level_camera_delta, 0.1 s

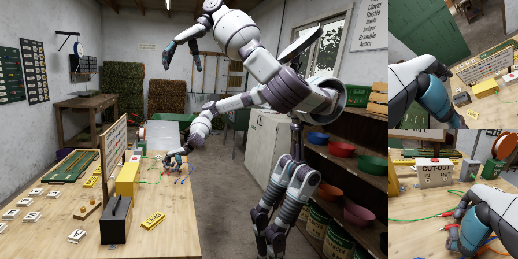R -116 616 1236, -20 93 -32, -83 1 55, 11, tips 24 36 133, 26 80 135, 9 54 93. L -47 -12 950, 0 100 0, 97 0 23, 119, tips 21 14 152, 30 -130 154, 6 -130 154. Base. Camera 643, 2 26 96, 100 -6 0

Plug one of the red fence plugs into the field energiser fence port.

R496516495500498500501t500500500i500500500m500500500 L500500500 B500500500
